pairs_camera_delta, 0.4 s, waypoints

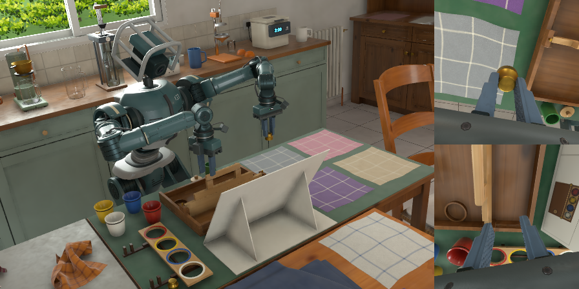R -33 90 1549, 8 92 38, 76 19 -62, 36. L 205 -48 1786, 9 91 41, -85 28 -45, 22. Base. Camera 901, -9 -91 -41

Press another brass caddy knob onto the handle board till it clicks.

R: position x=-79 y=+62 z=-119 rotation rx=-5.3 ry=-24.4 rz=-8.6 | L: position x=-10 y=+21 z=-20 rotation rx=+0.0 ry=-0.5 rz=-0.3 grip=-22 | base forward=+0 left=+0 turn_left=+0.0
